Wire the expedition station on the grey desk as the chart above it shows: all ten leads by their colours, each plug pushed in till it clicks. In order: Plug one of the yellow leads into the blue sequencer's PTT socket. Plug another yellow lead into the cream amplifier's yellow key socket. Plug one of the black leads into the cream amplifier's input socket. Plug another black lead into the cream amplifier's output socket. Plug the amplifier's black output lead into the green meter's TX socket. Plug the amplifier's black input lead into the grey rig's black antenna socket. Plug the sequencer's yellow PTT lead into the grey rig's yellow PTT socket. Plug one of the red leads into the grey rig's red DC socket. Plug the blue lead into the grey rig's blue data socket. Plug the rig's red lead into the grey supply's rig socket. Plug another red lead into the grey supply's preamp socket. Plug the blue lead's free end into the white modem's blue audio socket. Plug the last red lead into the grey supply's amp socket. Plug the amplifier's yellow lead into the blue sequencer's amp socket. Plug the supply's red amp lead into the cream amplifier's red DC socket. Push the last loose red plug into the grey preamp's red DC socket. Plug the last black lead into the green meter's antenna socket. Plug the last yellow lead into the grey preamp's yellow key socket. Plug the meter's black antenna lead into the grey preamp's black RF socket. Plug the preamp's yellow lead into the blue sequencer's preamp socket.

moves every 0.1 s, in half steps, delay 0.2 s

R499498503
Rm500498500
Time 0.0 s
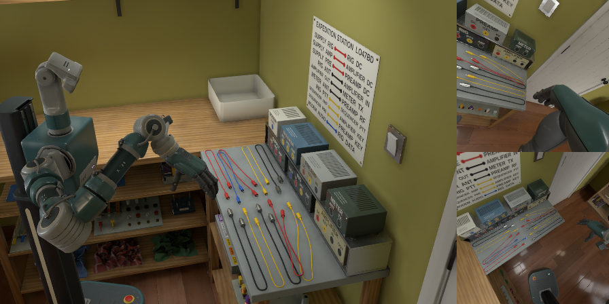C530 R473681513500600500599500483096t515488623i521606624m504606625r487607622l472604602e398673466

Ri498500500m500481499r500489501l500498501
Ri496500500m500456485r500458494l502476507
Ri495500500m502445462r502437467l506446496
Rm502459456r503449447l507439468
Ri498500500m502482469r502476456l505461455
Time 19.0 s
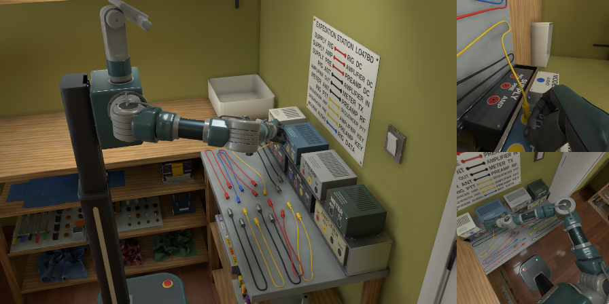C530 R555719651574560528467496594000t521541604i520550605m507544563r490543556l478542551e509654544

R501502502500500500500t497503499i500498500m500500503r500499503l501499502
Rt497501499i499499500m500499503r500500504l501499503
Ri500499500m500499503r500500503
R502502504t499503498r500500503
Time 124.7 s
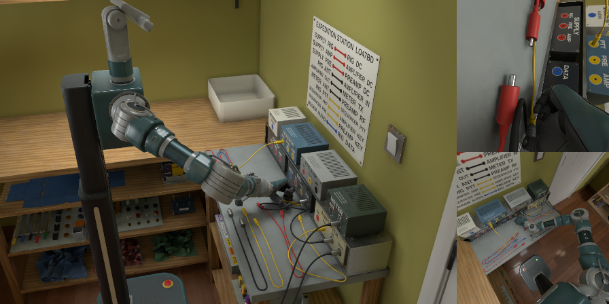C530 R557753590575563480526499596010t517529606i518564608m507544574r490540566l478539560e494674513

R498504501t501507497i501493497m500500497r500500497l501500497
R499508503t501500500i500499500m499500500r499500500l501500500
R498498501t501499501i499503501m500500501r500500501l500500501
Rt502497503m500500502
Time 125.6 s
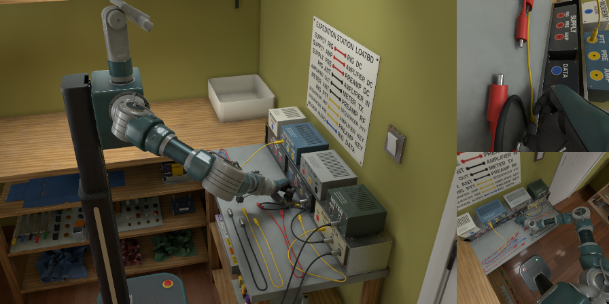C530 R557753590569570482526498596006t517532606i518562607m506544574r490540566l478539559e494671512

R500500500499500492500t501495502i499502500
R504498498495500480500i500502500
R512498497495500480500t501495502
R520500495
R527502492500500496500t501497501
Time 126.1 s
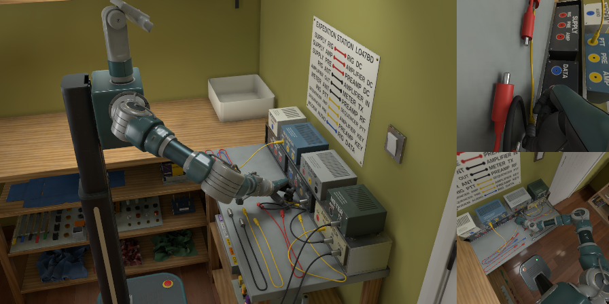C530 R558753590575564481526498597010t518529607i518564608m506544574r490540566l478539560e494673512

R529502491
R519502494
R504500498t501499501
R494500501t500499501
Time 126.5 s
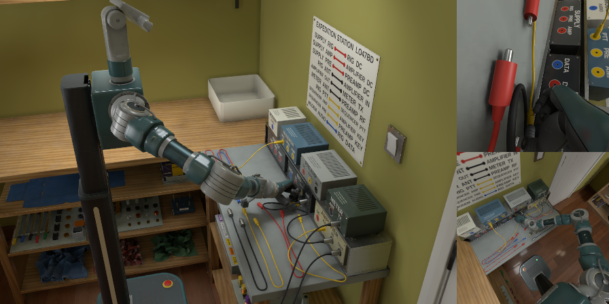C530 R563753588576562481526498596012t518527606i518565608m506544574r490540566l478539560e493675513

R492502501t500500501
R492502501
R494502501
Rt502501500
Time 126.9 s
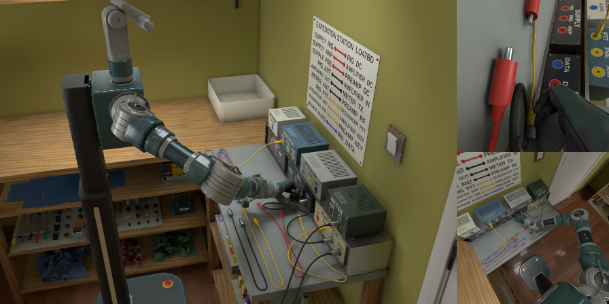C530 R563753588577561481526498596012t516527607i518565608m506544574r490540566l478539560e493675513

Rt503501500
hold
R496502502
R496506502t503501499
Rt502505499i500495500
hold
Rt502505500
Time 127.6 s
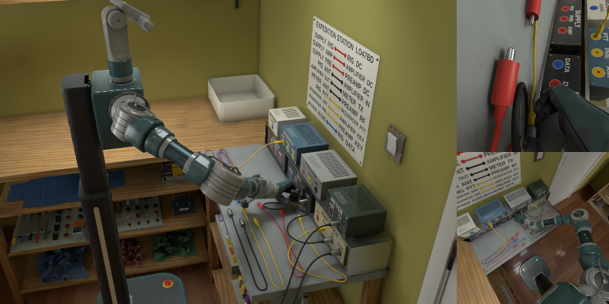C530 R563753588577561481526498596011t516528607i518565608m506544574r490540566l478539560e493675513

Rt502499500i500495500
hold
Ri501495500
Ri501495500
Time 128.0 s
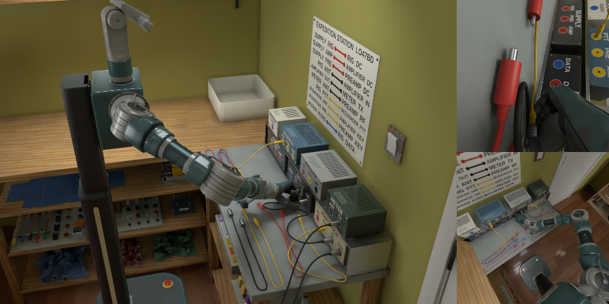C530 R563753588577561481526498596006t515530607i518559608m506544574r490540566l478539560e493675513

Rt503501500i500499500
Rt504511496i502492495m500500498r500500498l501500499
Rt504519491i503485489m500500497r500500497l501500497
Rt505524487i504480485m500500497
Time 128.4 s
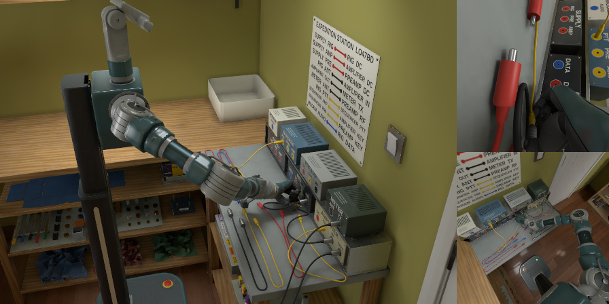C530 R563753588577561481526498596005t515529606i519555608m506544574r490540566l478539560e493675513

Rm500500497r500500497l501500497
R489502505t505523485i504479484m500500497r500500497
R477502508t505524484i505478484m500500497r500500497l500500498
R466496511m500500497r500500497l500500498
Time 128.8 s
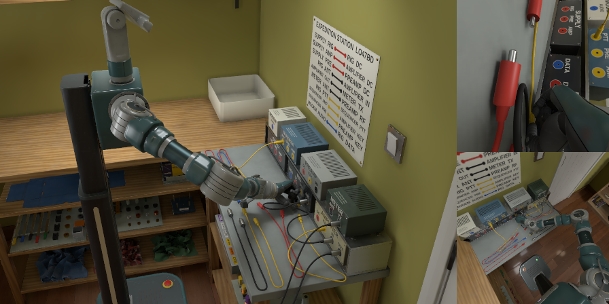C530 R562753588577561481526498596002t515532607i519555608m506544571r490540563l479539557e493675513

R461488511e499492494
R468478508t505525483i505476482m500500497r500501497l500501498
R483466506
R491474504t505525482m500500497l500501498
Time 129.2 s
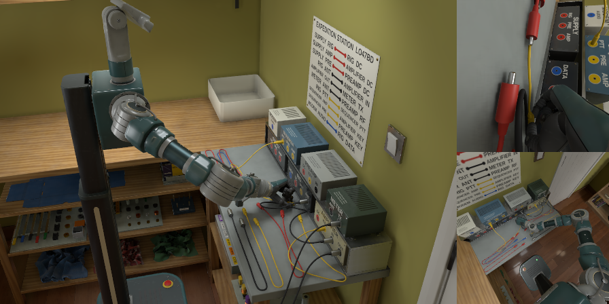C530 R557752590576562481526498597001t516533608i519555609m507544567r491540560l479539554e493675512

R496488502i505477481m500501498r499501499
R498496501
hold
Rm500501499r500501499l500501499
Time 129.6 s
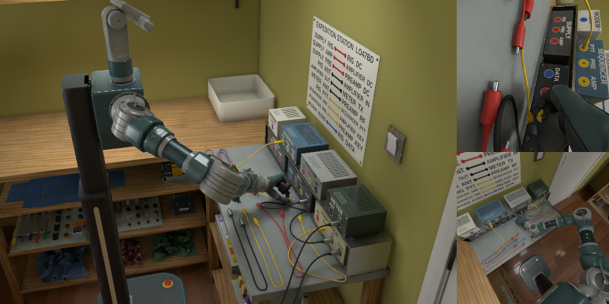C530 R555748590577561481526497596001t516533609i519554609m507544564r490541557l479541552e493672510

R495500509499502503500
R491502519501506506500
R486506533500512511500
R483510540502516514500
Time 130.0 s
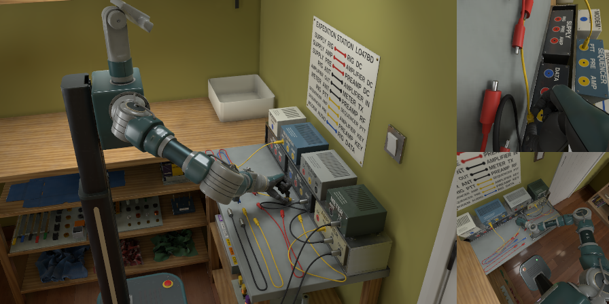C530 R554748591576562480527498596002t516533609i519554609m506545563r490542556l478541551e493672510

R482512539502514514500
R484516527501508508500
R488516516500504504500
R490514511t505525483i505478482r500501500
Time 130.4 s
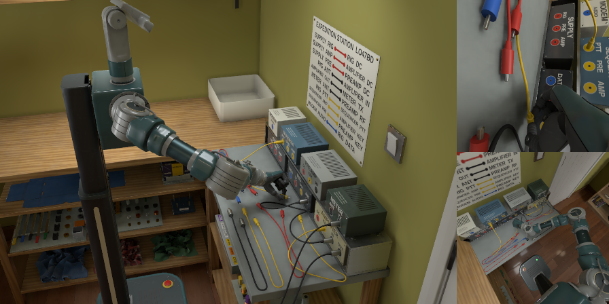C530 R551750598567569474536499593002t516533609i519554609m506546562r490542556l478542551e497674518

R494508507t502513493i502488493e504502509
Rt500499500i500499500r500499500e502498504
R496502502i500501500r500499500
Rt500498500i499502500
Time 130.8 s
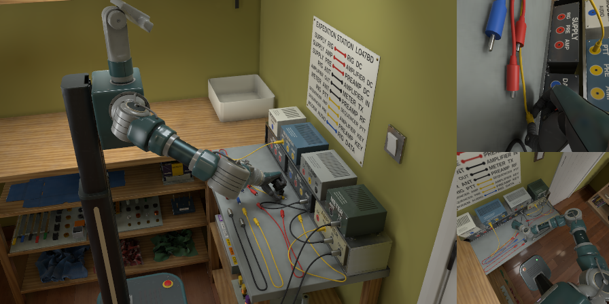C530 R550753600566571473538500593002t516533609i519554609m506546562r490543556l478542551e498676521

Rt501497500i500503500
Rt501496500i500504500
Rt501492499i499510499m500499505r500499502l500499501
Rt501495499i499509498m500498507r500499506l500498505
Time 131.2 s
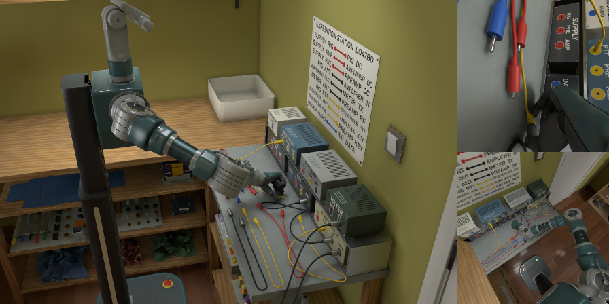C530 R549753601565571473538500593005t515531609i518556610m506546562r490542556l478542551e498676521

Rt501500498m500498507r500499505l500499504
Rm500500506l500500504
Rm500500505r500500502l501499504
Rr500500502l501499504
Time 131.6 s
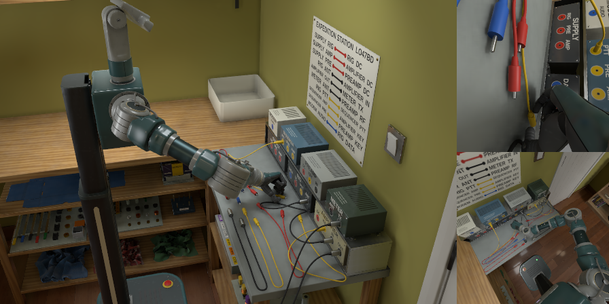C530 R549753601565571473538500593015t516525607i518566608m506543569r490540561l478540555e498676521

Rr500500502
Rr500500502
R498496501r500500502l500500501
R498490501r500500502
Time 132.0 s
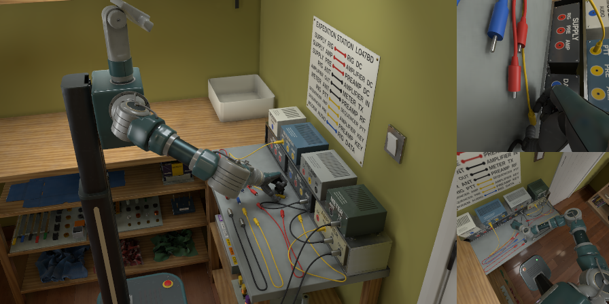C530 R549753601566571473538500593013t517527606i518566608m506543574r490540563l479539559e498676521

R498484501502500505500
R497480499507500516500
R498480495511500524500
R498484495510500526500
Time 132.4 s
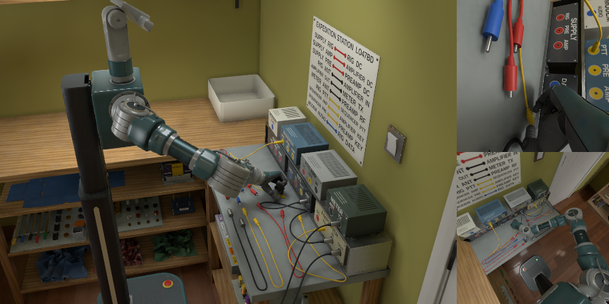C530 R549752600564572474538500593013t517527606i518566608m506543574r490540566l479539560e498674520

R497490497506500519500
R497494499503500507500
hold
hold
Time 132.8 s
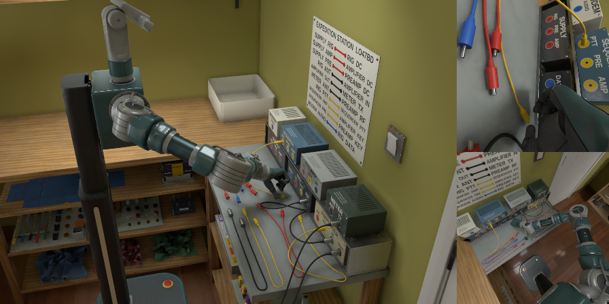C530 R549749600551583479538500593013t517527606i518566608m506543574r490540566l479539560e498668517

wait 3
R498500501
hold
hold
Ri500499500
R497500503498502496500t501502499
R499504507495506489500t501505498i501495498m500500499r500500499l500500498
R500506509493508484500t500502499i500498499m500500501r499500500l501500500
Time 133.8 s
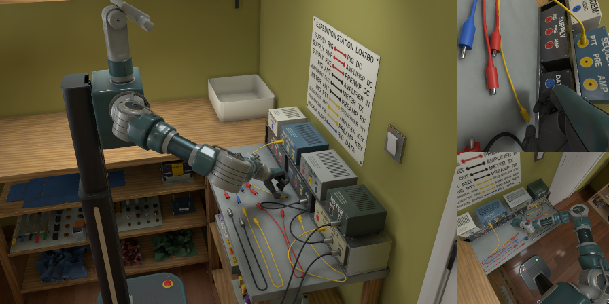C530 R549749599551584480538500593013t517527606i518566608m506543574r490540566l479539560e498668517

R500508509491508480500t500504499i500495498m500500498r500500498l500500498e504524524
R499508507491508480500t500499501i499502501m500500501r500500501l500500501
R499508507493508484500
R500506504495504489500
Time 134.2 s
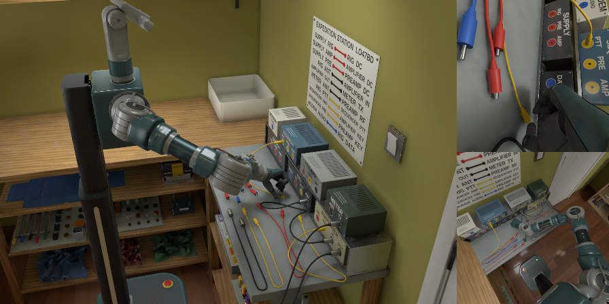C530 R549750601558577473542500591008t517531605i518563606m507543574r490540565l479539559e499672520

R499510503
R496510502
R496510502
R498510501
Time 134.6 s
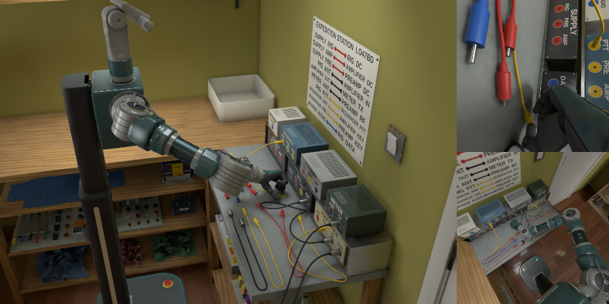C530 R550752601563570468545500589010t518530606i518565607m507543574r490540566l478539560e499676524

R498510501
R498510501
R498498501
hold
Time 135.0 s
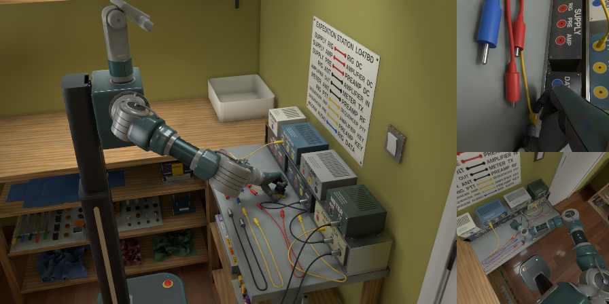C530 R550754601563570468545500589010t517530606i518565607m507543574r490540566l478539560e498677524

hold
hold
Rt500499501
hold
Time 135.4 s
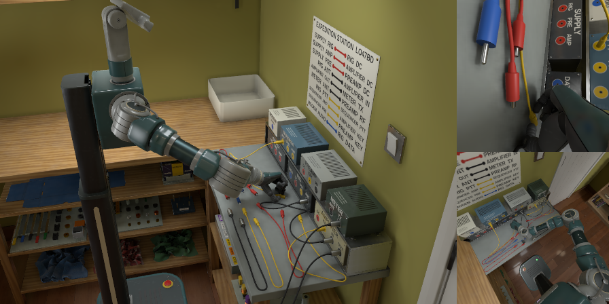C530 R550754601563570468545500589010t517529606i518565607m507543574r490540566l478539560e498678524

hold
R498500501
R498502501t500502500i500498500
Rt500505500i500495500
hold
Ri501495500
Ri501495500
Rt501501500
Rt501499500i499500500
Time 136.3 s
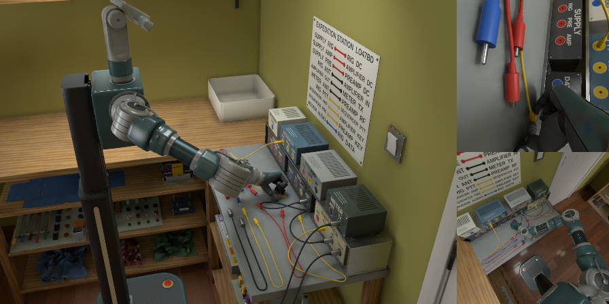C530 R550754601563570468545500589004t517533606i518561608m507543574r490540566l478539560e498678524

Rt501505496i501494496m500500499r500500499l501500499
Rt502514492i503486492m500500497r500500497l501500497
Rt503520488i504481487
R496500502m500500497r500500497l501500497
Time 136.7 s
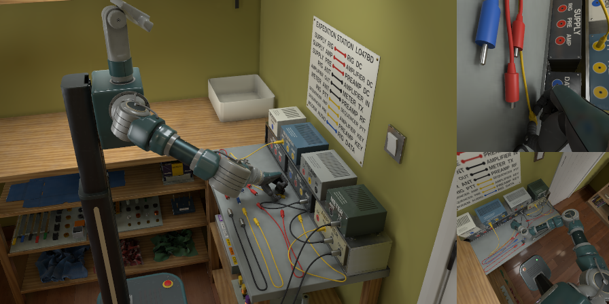C530 R550754601563570468545500589002t517534606i518559607m507543574r490540566l479539560e498678524

R496490502t503521487i505480487m500500497r500500497l501500497
R496478502m500500497r500500497
R498468501t502518489i504482489m500500497r500500497l500500498
R498470501t501514492i503486492m500500497r500500497l500500498
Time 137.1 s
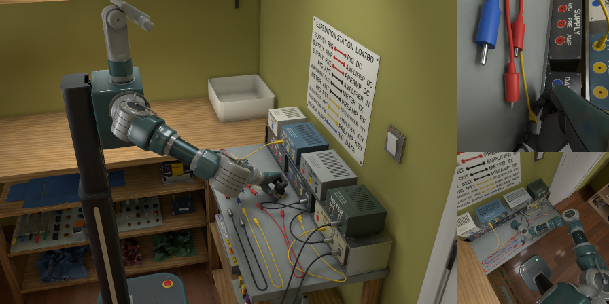C530 R549754601563571468545500589001t518534606i519558607m507544570r490540562l479539556e498677524

R498480501t500510495i502491495m500500497l500500498
Rt500510494m500500497r500501497l500501498
Rm500500497
hold
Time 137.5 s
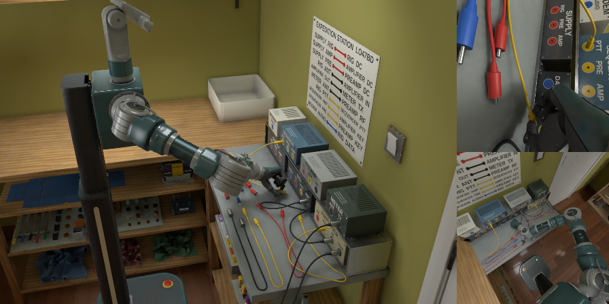C530 R550748601563570468545500589002t518534607i518558608m507544566r491540559l479539553e499675522

Rt500509495m500501498r499501499l500501499
R495496498500494500500t500508496i501492496
R490494493501486502500t500507496i501493496m500501499r499502499
R484488488503472501500t500506497i501494496l500501500
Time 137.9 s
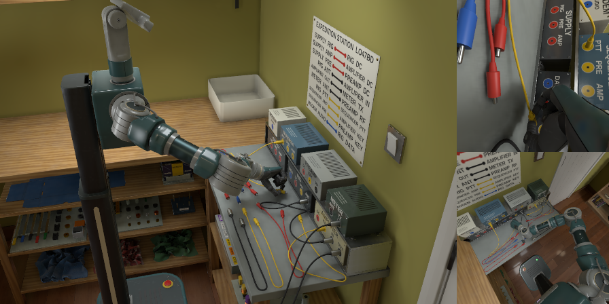C530 R550748601563570468545500589002t518534606i519558608m507544563r490541557l479540551e499674522

R476482480503460503500e480462441
R475474474504450505500e474448433
R483470472504444505500t500507497i501492496e471446436
R502466475503446503500t500508496i501492495e483440457
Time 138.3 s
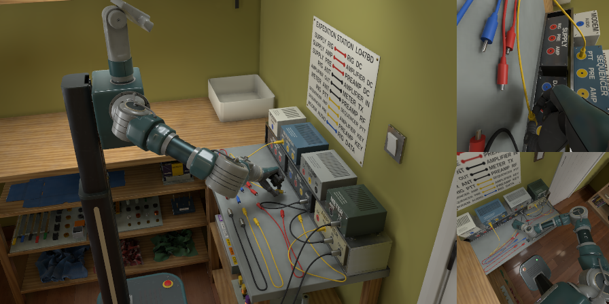C530 R547746599567572482527499596002t518534606i519558608m507545562r490542556l478542551e496670513

R520464482503452503500t501509496i502491495e495442478
R533468490502466504500t501510495i502490494
R538476496502478504500t501511495
R529486502t501507496i501492495
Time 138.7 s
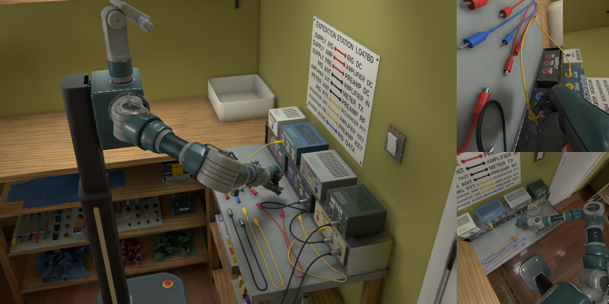C530 R547739594567573510488497599002t517534606i518558608m507545562r490543556l478542551e492657504

R519496503t500504498i501495497
hold
hold
hold
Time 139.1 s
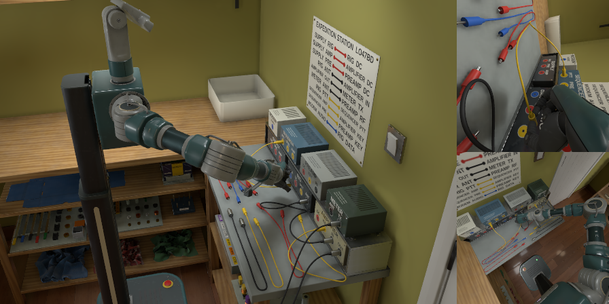C530 R553736594565574518479496598002t517534606i518558608m507545562r490543556l478542551e494652506

R503506503500498500500
R511518504500496500500
R518530505499494498500
R520536506499494498500
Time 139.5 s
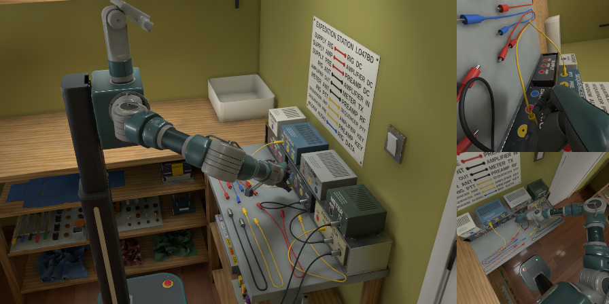C530 R554737594564574518478495597002t517534606i518558608m507545562r490543556l478542551e494653507

R518530505500494500500
R512522503500496500500
hold
R499502503
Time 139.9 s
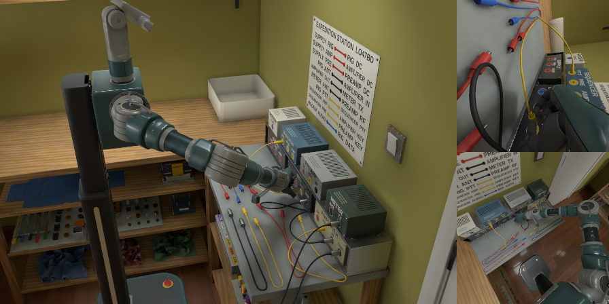C530 R558744595564574521474496596002t517534606i518558608m507545562r490543556l478542551e496659510

hold
hold
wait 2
R503498501
R508498503500502500500
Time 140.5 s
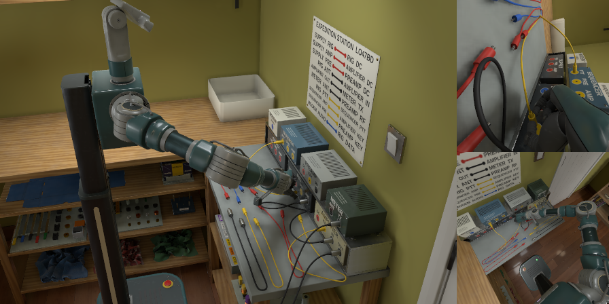C530 R559745596564574521473496596002t517534606i518558608m507545562r490543556l478542551e497660511

R511498504
R511498504
R509498505
R508498503
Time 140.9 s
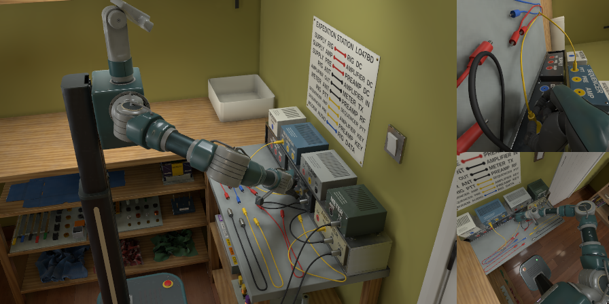C530 R561745596564574520474496596002t517534606i518558608m507545562r490543556l478542551e497660512

R505498502t500506497i501494497
Rt500507497i502493497
Rt500508496i502492496
Rt500509495i502491495
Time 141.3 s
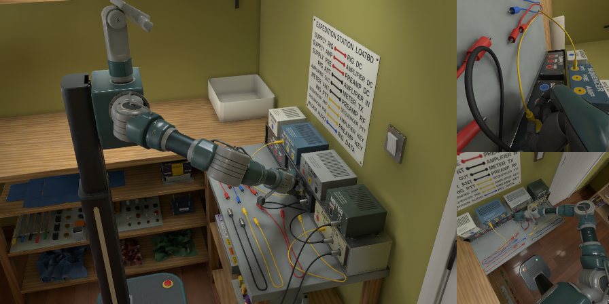C530 R562745596564574520474496596002t518534606i518557607m507545562r490543556l478542551e498661513

Rt500511495
hold
Ri500490494
Rt501514493i501487493m500500501
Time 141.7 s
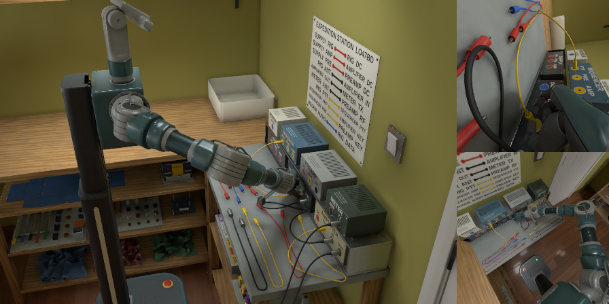C530 R563745596564574520474496597002t518534606i520557608m507545562r490543556l478542551e498661513

R502498504t502521488i503482488
R503496503t503523485i505480486
R506496504
R509498505500498500500t503524484
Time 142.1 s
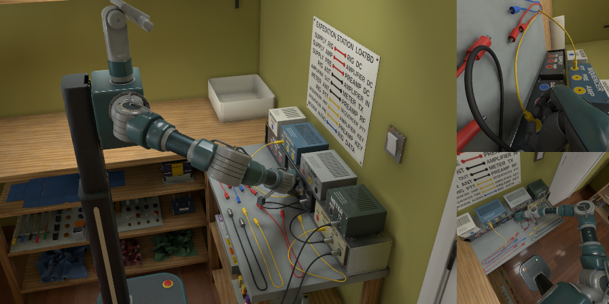C530 R562745596564574520474496597002t518534607i519557608m507545563r490543556l478542551e498661513

Rm500500499
hold
R506498504
hold
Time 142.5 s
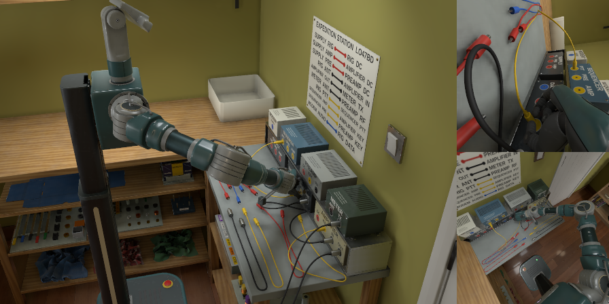C530 R563745596563574521473496596002t518534607i519556607m507545563r490543556l478542551e498660514

Rt501519489i503484490
R501500502t500507497i501494497
R498502501t500499500i500501500
R496502502t500498500
R496502502501500497500t500498500i499502500
R495500502503502488500t500497500i499503500
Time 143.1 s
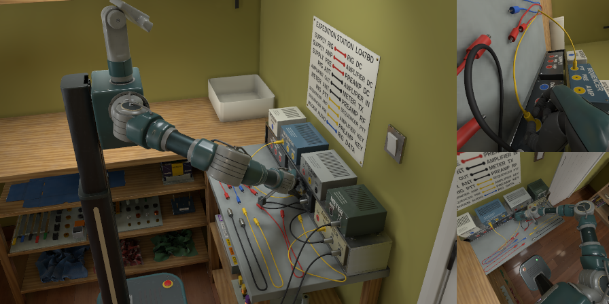C530 R563745596564574521473496596002t518534607i519556607m507545562r490543556l478542551e498661514

R492500501505506478500t500495500i499507500m500500502r500499501l500499501
R494498501506508475500t500497500m500499506r501497503l500500503
R495498498506508475500t500499500m500499509r500498506l500499504
R497498499503504483500m500499507r500499504l501497504
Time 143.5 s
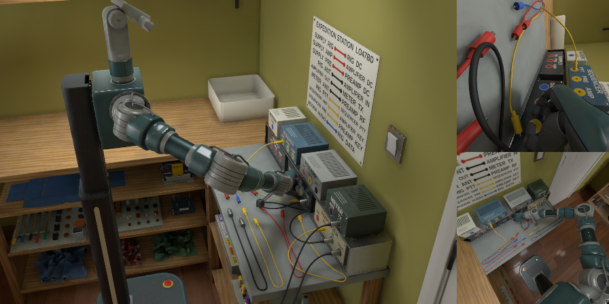C530 R563745597570568521475496597008t518530607i518560607m507545563r490542556l478542551e494667510

R497500499501502493500m500500505r500500503l501498505
Rm500500503r500500502
Rt499503499i500498500m499500503r500500505l500500503
Rt500505499i501495500r500500504
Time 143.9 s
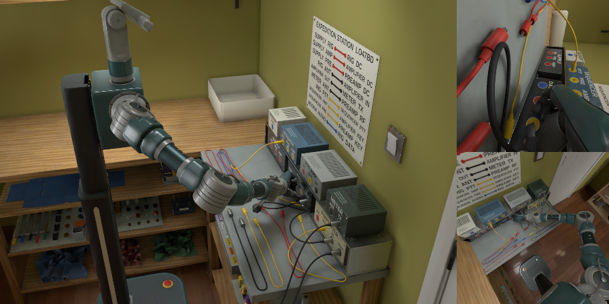C530 R563745596578559520478496597010t518529607i518564607m507543572r490540562l478539556e488677506

Rt500505500m500500501
Ri500495500
Ri500495500
Rt500501500i501495500
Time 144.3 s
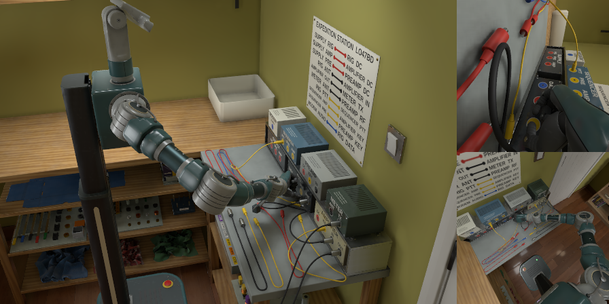C530 R563745596579559520478496597004t518533606i518561608m506543574r490540566l478539559e488677506

Rt500502500i501495500
Rt500503500i501495500
Rt500503500i500496500
Rt500503500
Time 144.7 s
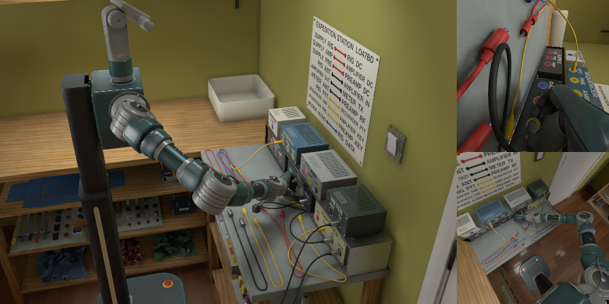C530 R563745596579559520478496597000t518535607i519555608m507543574r490540566l478539559e488677506

R499498503t500504500
R503496503t500504500
R506494504500498500500t500502499
R509494505500494500500t500502498i501497498m500500498r500500499l501500499
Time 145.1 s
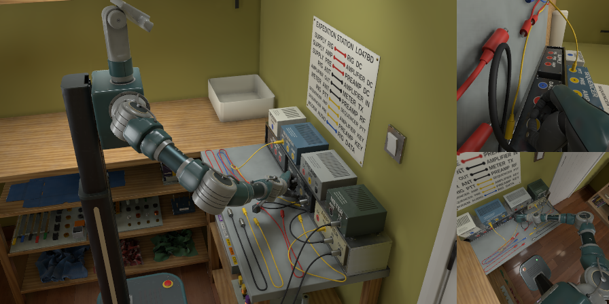C530 R563745596579559520478496597000t518538607i519552608m507543574r490540566l478539559e488677506

R511494504500492500500m500500497r500500497l501501498
R512496503500492500500m500500497l501500497
R512496503500494500500m500500497r500500497
R514494502500496500500m500500497r500501498l500501498
